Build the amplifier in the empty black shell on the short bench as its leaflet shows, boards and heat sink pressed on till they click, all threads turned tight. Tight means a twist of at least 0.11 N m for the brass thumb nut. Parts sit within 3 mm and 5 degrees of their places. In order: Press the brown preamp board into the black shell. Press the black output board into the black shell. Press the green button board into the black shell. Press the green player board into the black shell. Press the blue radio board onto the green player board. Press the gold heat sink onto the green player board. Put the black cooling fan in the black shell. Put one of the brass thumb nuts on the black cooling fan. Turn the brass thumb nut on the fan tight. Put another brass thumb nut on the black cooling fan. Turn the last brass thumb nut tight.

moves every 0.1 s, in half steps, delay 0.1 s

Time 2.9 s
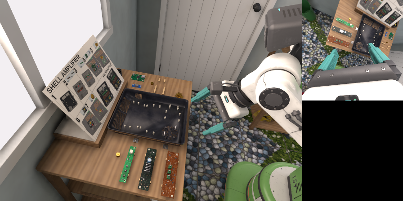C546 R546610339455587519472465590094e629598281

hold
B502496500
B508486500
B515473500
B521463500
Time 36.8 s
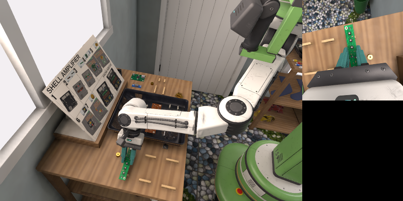C546 R491683337491589456402500521025e573606339

R507434535
R510450555e493470498
R514470577e485480506
R518486592
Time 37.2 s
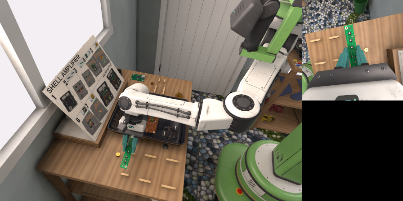C546 R493670346490589456402500521025e571600338

R521496602
R522498606
R522500606500498500500
R522500606
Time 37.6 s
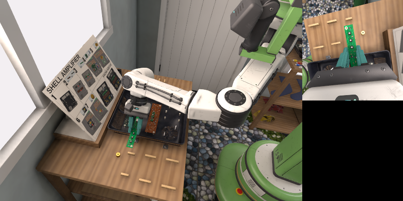C546 R497669368491589456402500520025e565602344

R522500606e457508542
R521502604e458508544
R518514592e460508546
R515528579e460498546
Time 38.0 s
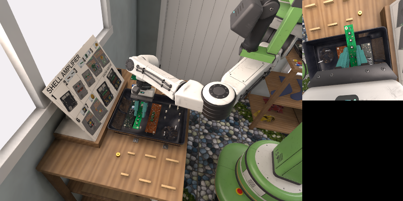C546 R502670390491589456402500520025e556604353

R511540557e472508536
R508548537e483520529
R505552519e494528518
R502544508
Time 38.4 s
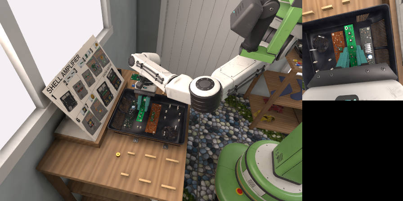C546 R504679401491589456402500520025e552607360

R501532502
R500516500
hold
hold
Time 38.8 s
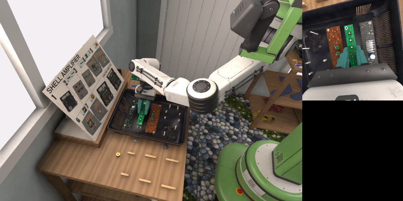C546 R504685401491589456402500520025e552610360

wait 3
R500500500
hold
hold
R500502500
R502506499
R502508499
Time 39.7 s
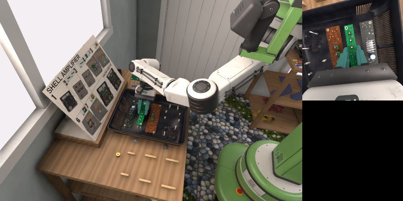C546 R504686401491589456402500520025e552610361

R500508500
R499508498
R500510500
R500510500
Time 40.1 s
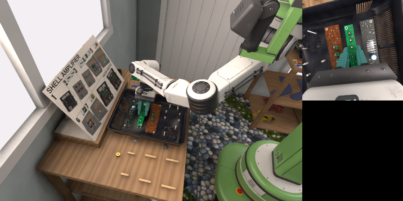C546 R504688401491589456402500520025e553611361

R500510500
R500510500
R502510499
R502508499
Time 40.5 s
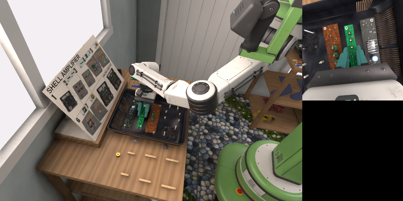C546 R504690401491589456402500520025e553613361

R500508500
R500510500
R500512500
R500514500
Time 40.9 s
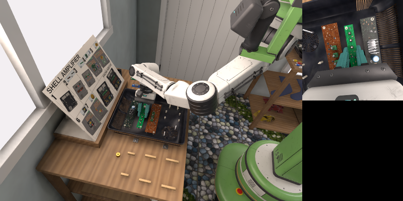C546 R504691401491589456402500520025e553613361

R500518500
R500518500
R500500500
hold
hold
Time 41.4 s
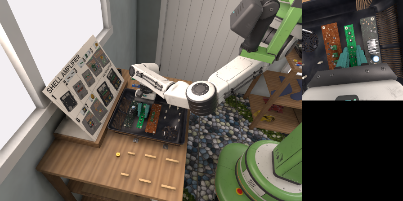C546 R504691401491589456402500520025e553613361

hold
hold
hold
R500498500
hold
R502496499
hold
hold
R500498500
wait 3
R500498500500500500510
R500498500500500500507
hold
hold
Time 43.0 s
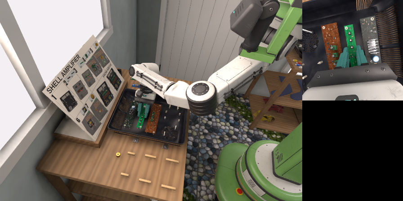C546 R504691401491589456402500520027e553613361

hold
hold
hold
hold
R502492499
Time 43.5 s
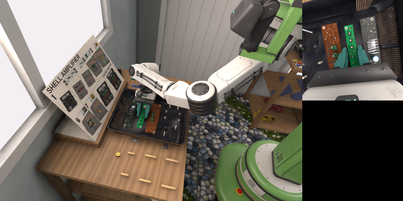C546 R504691401491589456402500520032e553613361

R502480499
R500464500500504500500
R499454504500510500500
R497444513500518500500
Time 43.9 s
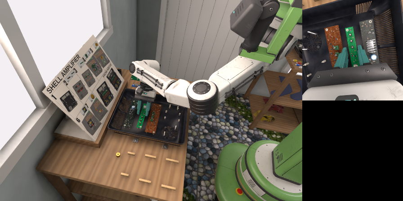C546 R504684401490589456403500523032e553610360

R496442524500526500540
R492450541500536500540
R491462560500542500540
R489476577500546500540
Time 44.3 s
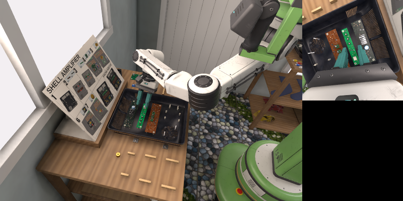C546 R502674410479589460411500546042e550603361

R489488590501550498536
R488496596501550498500e469484546
R487498599502550499500
R487498599500550500500
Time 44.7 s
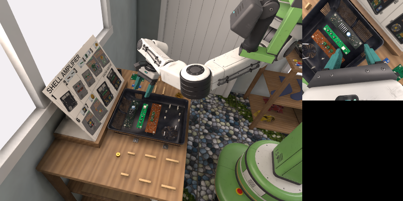C546 R500672430467590471434500575077e544600370

R489498600500550500500
R490498602502552499500
R490498602502552499500
R490496602501552498500
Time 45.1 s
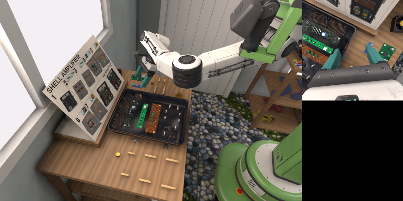C546 R497672451459590485466501594078e539599382

R490496602501550498500
R491498600502550499500
R494502595500548500500e487496551
R494506580500540500500e489498546
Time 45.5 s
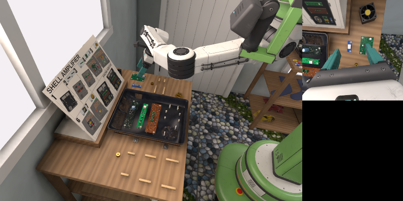C546 R495672472458591500503501600078e535599393

R495510561502530499500e494502533
R496516540502520499500e498510523
R498516525500514500500
R501514512
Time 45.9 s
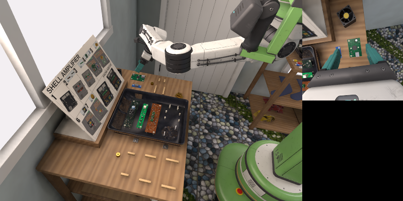C546 R494675482459591507520501598078e534600399

R501510502
R500506500
hold
hold
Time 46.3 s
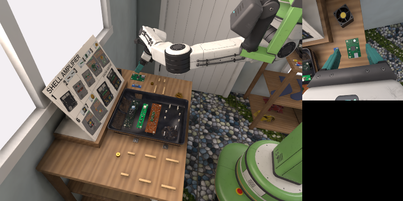C546 R494676483459591508520501598078e534601400

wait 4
R498508501500500500492
R496518499
R493534498
R489546499
R490552501
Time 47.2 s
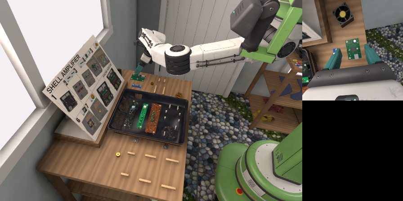C546 R493682482459591508520501598070e535605401

R492550500
R496540499
R498530499
R500518500
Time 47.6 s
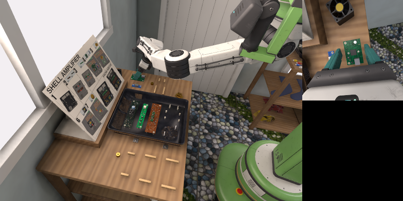C546 R492691483459591508520501598070e536610403

R500512500502500499500
hold
hold
hold
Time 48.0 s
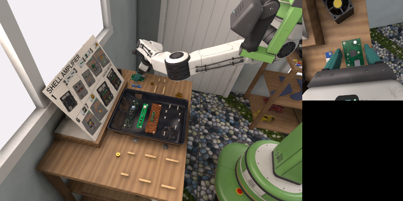C546 R492693483459591509520500598070e536611403

R500500500500500500476
hold
hold
hold
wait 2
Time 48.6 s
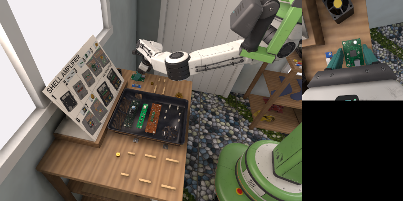C546 R491693483459591509520500598057e536611403

hold
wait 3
R502492499
R502480499
R500460500
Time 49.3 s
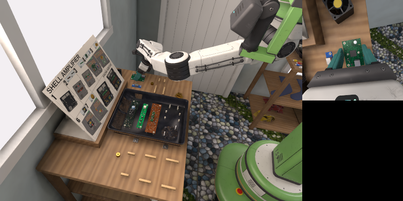C546 R492693483459591509520500598057e536610402

R499444498
R502428493e492456484
R509420487e492450477
R520430472e498456461
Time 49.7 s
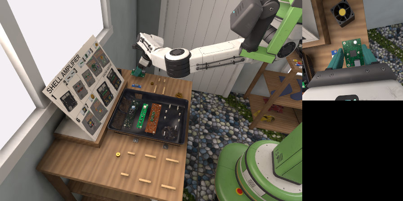C546 R492680482459591509520500598057e535602398

R529446453
R540466434
R551484420
R557496410
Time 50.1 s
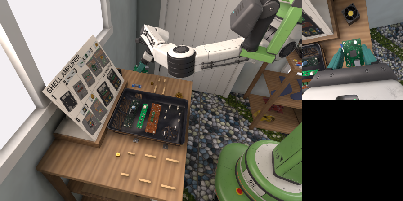C546 R499670470459591509520500598057e538597383

R560498406
R559500404e552518399
R559500404e560520399
R560502406
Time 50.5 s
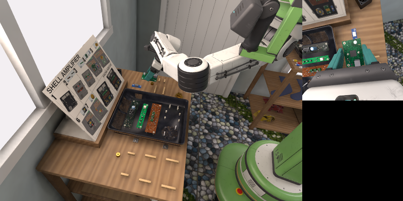C546 R512669451459591509520500598057e548599362

R562500405e575512408
R560502406e589524406
R560500406500500500500e595510413
R560500406
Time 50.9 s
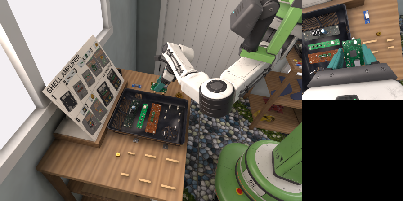C546 R525670430459591509520500598057e566601343

R558502408
R551514418
R544526431
R532540448
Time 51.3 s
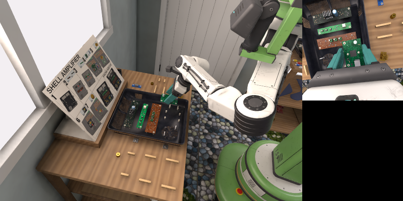C546 R536672412459591509520500598057e586597329

R522548465
R512550482
R504542493
R501530498e507524502
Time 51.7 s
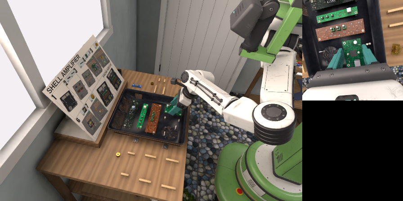C546 R540681406459591509520500598057e592601327

R500516500
R500506500
hold
hold
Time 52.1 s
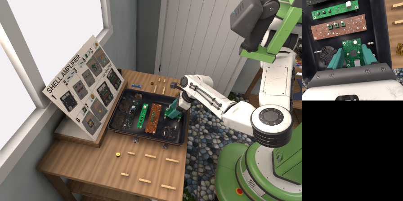C546 R540685405459591509520500598057e593603327

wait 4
R500502500
R501506502
R501508502
R500510500
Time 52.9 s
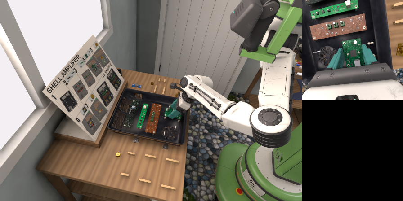C546 R540686406459591509520500598057e592604328

R500510500
R500510500
R500510500
R500512500
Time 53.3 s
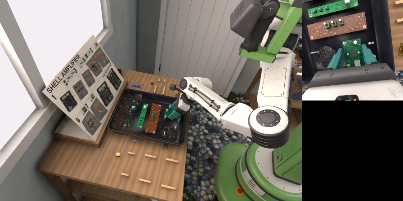C546 R540688406459591509520500598057e592605328

R500510500
R500510500
R500514500
R500516500
R500518500
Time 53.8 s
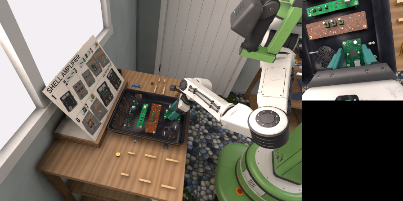C546 R540689406459591509520500598057e593606328

R500500500
hold
hold
hold
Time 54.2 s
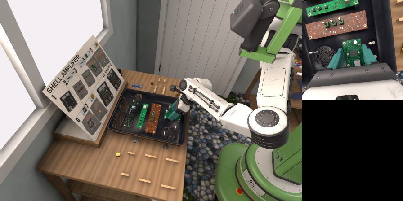C546 R540689406459591509520500598057e592606328

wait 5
R500498500
hold
hold
hold
hold
R500498500500500500510
R500498500500500500507
hold
hold
hold
hold
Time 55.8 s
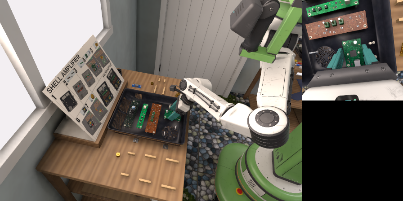C546 R540689406459591509520500598064e592605328

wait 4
R500492500
R500482500
R499466502
R497456505
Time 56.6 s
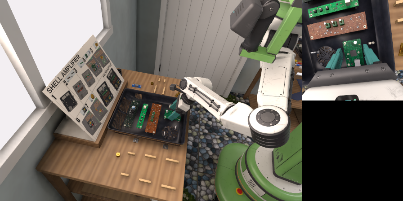C546 R540686406459591509520500598064e592603328

R489448513
R480448526500500500476e468482511
R466458542
R454470553
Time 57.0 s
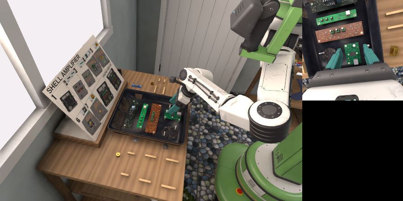C546 R537676410459591509520500598064e585598330

R445484566
R439492574500498500500
R436498579
R436500579
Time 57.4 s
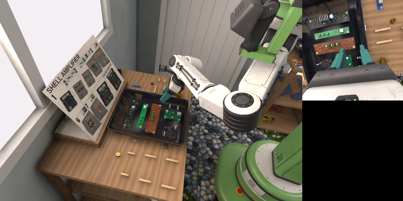C546 R525673424459591508519500598040e566601343

R436500579
R434498579
R434498579
R435498577
